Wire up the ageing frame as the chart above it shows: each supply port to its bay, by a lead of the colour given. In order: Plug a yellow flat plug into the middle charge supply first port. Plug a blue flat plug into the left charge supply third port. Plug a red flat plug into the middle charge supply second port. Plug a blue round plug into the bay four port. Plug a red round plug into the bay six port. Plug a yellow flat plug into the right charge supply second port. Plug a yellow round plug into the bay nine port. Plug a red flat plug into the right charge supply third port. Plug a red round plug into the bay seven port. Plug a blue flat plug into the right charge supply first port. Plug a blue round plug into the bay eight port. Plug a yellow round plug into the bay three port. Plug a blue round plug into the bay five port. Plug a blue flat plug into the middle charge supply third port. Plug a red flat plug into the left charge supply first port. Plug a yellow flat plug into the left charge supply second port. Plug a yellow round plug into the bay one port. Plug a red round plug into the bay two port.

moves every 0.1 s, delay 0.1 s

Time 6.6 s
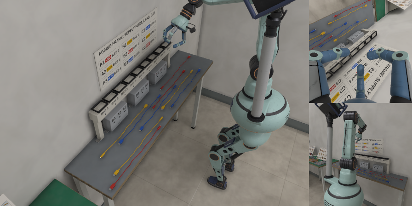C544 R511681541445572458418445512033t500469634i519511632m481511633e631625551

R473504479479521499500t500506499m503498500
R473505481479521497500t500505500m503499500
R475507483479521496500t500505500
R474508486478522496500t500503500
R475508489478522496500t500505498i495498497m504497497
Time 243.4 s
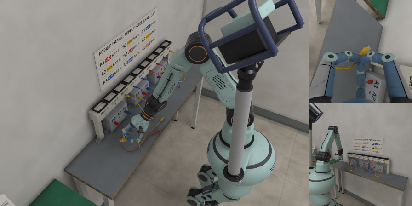C544 R463766463434572477439467572000t500491633i505503631m492506633e541642472

R500508545499530502500t500515489i484491485
R500514545500529501500m519488482
R500521545500529499500
R499527544500530498500
R498530543500529497500
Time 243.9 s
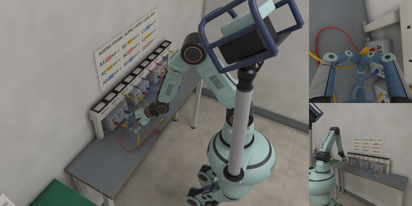C544 R463775490432572515487468594000t500491633i505503631m492506633e535647476

R496530541499526496500
R491525535499520497500
R487516525499513499500
R487508515500507500500
R490503507
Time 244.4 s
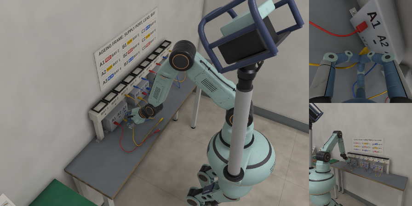C544 R459786507443575534515469594000t500491633i505503631m492506633e526657479

Rt500513489i485491486m518489484
R498500501500500500500t500511492i488493490m514490488
R499500500
hold
R500500500500500501500
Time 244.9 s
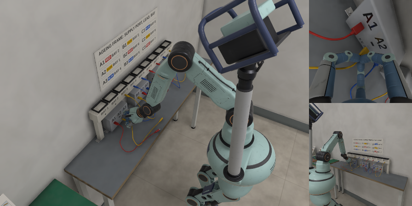C544 R458786508443575534516469594000t500491633i505503631m492506633e526658479

R500500500500500505500
R499500500501501509500
R498499501500501507500
R497499501
R496500503
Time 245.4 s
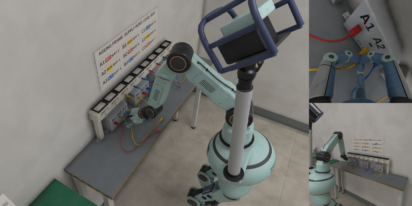C544 R457785508437569535519470594000t500491633i505503631m492506633e525659480

R495500503
R494500503
R494500504
R493500505
R492500505t500513491i486492488m516490486
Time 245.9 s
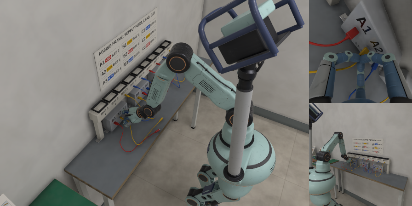C544 R455786510437569535519470594000t500491633i504503631m492506633e524660481

R492500505t500514489i485491486m518489483
Rt500515488i483490484m520488482
R496499502
R502500499
R503500498
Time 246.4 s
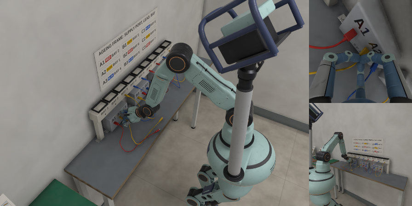C544 R454786510437569535519470594000t500491633i505503632m492506633e524660481

Rt500514489i485491486m518489483
Rt500515488i483490484m519488482
Ri483490483m520487481
Rt500515488
Rm519488481
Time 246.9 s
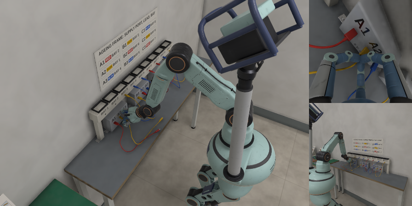C544 R454786510436569535519470594000t500492633i505503632m492506634e524660481

Rt500510492i489493489m513491487
R501500500t500498498i501500497m502498495
Rt500490500i510506500m493503498
Rt500489501i511506501m491504499
Rt500491500
Rt500497500
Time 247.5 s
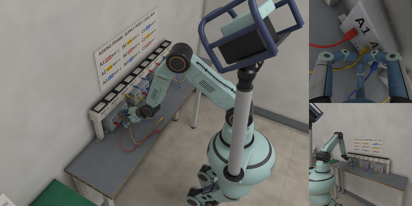C544 R454786510437569535519470594018t500481633i514508632m485509632e524660481

hold
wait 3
R501499499
R503497498
R505495497
R508492496
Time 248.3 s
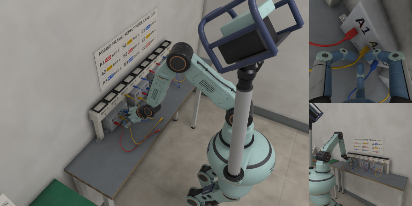C544 R455784509437569535519470594021t500481633i516509633m484510632e525659480

R514487494501504501500
R520482492502508503500
R523481491504515505500
R526481492505522506500
R527482492506526505500
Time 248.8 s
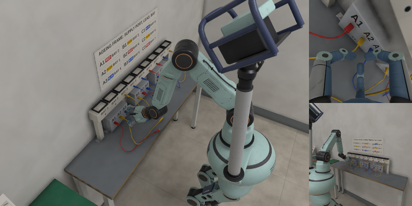C544 R467775506442563552541468585021t500481633i516509633m483510632e529652472

R527484494506527503500
R528487494505529501500
R527490494503528500500
R528492494501529498500
R527495495498528497500
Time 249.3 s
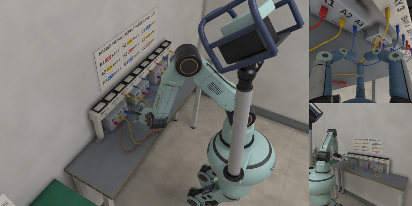C544 R483767503474557578577464552021t500481633i516509633m483510632e530650460

R527498495494529497500
R527501495490529497500
R527504496487528499500
R526506497485527501500
R525509498483526502500
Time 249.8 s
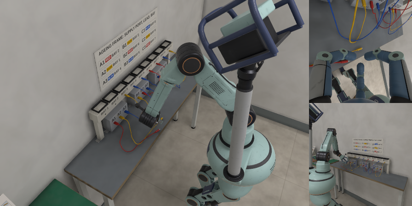C544 R499769500515571568594467513021t500481633i516509633m483510632e533647462

R524513501483526504500
R515520510487520504500
R506527519491513503500
R497531525495507502500
R492530527
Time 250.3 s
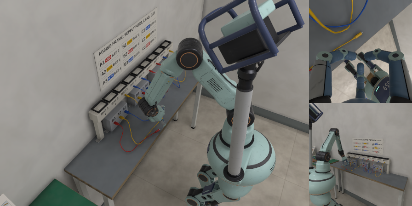C544 R506781506529585545596473489021t500481633i516509633m483510632e530651473

R492525523
R494517516
R497509508
hold
hold
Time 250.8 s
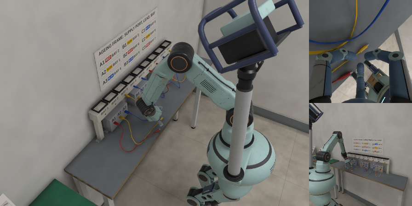C544 R504789514529585544596473489021t500481633i516509633m483510632e525658478

hold
R505507505
R510515510
R508518510
R504517506
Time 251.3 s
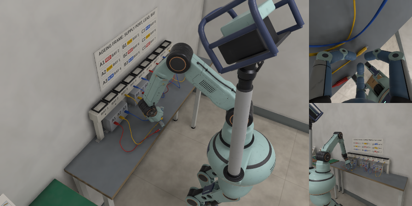C544 R507794517529585544596473489021t500481633i516509633m483510632e523661481

R501512502
R501507500t500506500i496498500m504498500
R500504500
R500504500i496498500
R500504501t500504500i496498500m503497500
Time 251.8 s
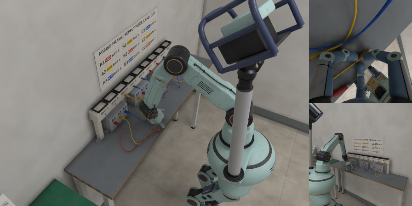C544 R507798517528585544596474489013t500487633i513507633m487509632e522664481

R500504501t500504500i498499500m503496500
Rt500504500i499500500
R500503500t500505500m503496500
R500500500t500499500i500500501m503497501
R501497500m503497500
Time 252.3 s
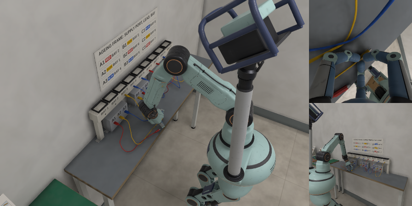C544 R507798517528585545596474489007t500491633i512508632m491507632e521664481

R501493501t500504497i496497497m503497497
R500490500t500506497i495497496m504497496
R500488500t500507497i494497496m504497496
R500489500t500506497m505495495
R500493500t500506496i496498498m506494494
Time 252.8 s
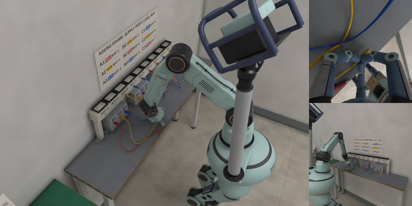C544 R507793517528585545596474489002t500492633i507505629m492507633e524660481

Rt500507496i497498498m507493494
Rt500507495i496497498m508493493
R500500500t500508495
R501498499m508492493
R503492496t500509494i494496496m510491491
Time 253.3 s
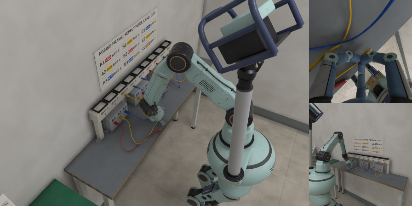C544 R507792517528585545596474489001t500493633i506504629m492507633e525659480

R505485491i494496495m511491490
R506475484500498500500t500510493i493495495m512490490
R505467478500495500500i492495494m513490489
R493467477501488499500t500511492m513489488
R480470478501481499500t500512491i491494492m514489487
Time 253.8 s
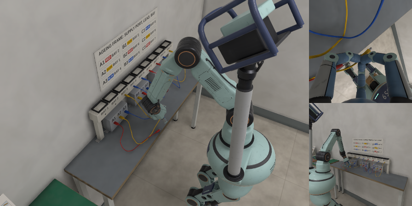C544 R508778508524585548596474498001t500493633i506504630m493508633e534648473

R469474480501475499500
R464477482502472499500
R463479482502471500500t500513490i489493491m516487485
R462478482501471500500i488492490m516487484
R462477482501471500500t500514489m517487483
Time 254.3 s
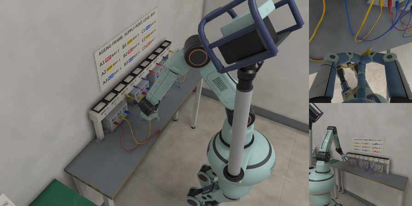C544 R488765498498583555584472546000t500493633i506504630m493508633e540641465

R462477482502470501500t500515489i487492489
R463478483502470501500t500515488i487491488m518486482
R462477483501470501500i486491487m518486481
R463478483501471501500t500515488
R462478483501471501500
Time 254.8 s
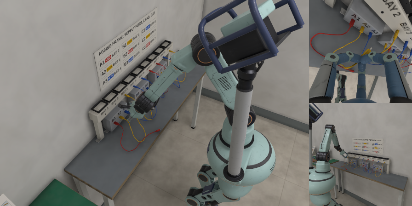C544 R466753488467582547547471583000t500494633i506505630m493508634e546637463

R463481484501472501500
R464486487501474502500
R468502494500481502500
R473518501500488501500
R481523505500494500500
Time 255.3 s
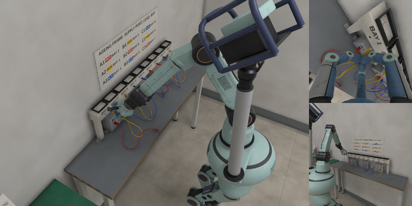C544 R447751483449580531510470595000t500494633i506505630m493508634e542640464

R489519505
R496511503t500514489i488492489m517486483
Rt500511492i491493493m514488487
hold
hold
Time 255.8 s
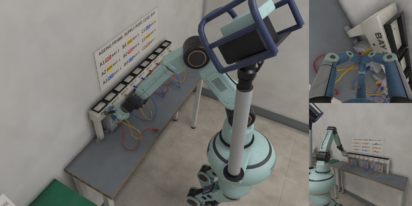C544 R444756484449581530509470595000t500493633i506504630m493508634e538643465

Rt500512491
hold
hold
hold
R496501501500503501500
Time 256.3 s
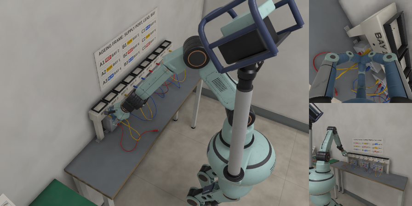C544 R444756484449580530509470595000t500493633i506504630m493508634e538643465

R493501502500505501500
R493500502
R494500502
R494500503
R494500504
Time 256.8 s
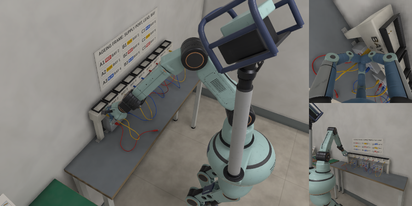C544 R441757485450580532513470595000t500493633i506504630m493508634e535645465

R493499504
R491499505t500514490i489493491m516487485
R491500505t500515488i487492488m518487482
Rt500516487i486491486m519486480
R499501501
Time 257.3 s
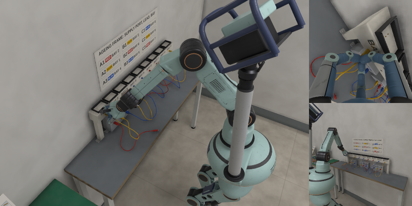C544 R439756487450580532513470595000t500493633i505504630m493507634e534646466

R502500498
R503500498
hold
hold
Ri486491487
Rt500510491i491494491m513489486
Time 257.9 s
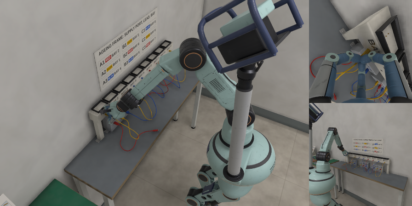C544 R439756487449580532513470595000t500493633i506504630m493508634e535646466

R501500499t500498496i502500498m501496494
Rt500489499i509504502m492501498
Rt500488500i510505503m490502499
Rt500489502m490503501
Rt500496501m495502501
R500500500
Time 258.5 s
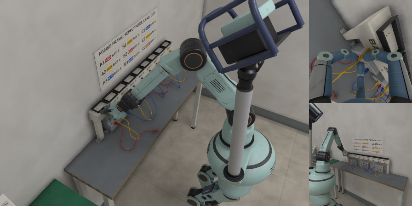C544 R439756486450580532513470595020t500481633i515509632m484509632e535646465

Rm501500500
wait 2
R501498499
R503496498
R504489498
R505481498
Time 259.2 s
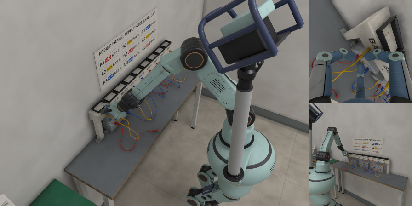C544 R440755486450580532513470595021t500481633i516509633m484509632e536645465

R508470496500501500500
R511462495500503500500
R517464495500509499500
R522470495499516499500
R526477496499523499500
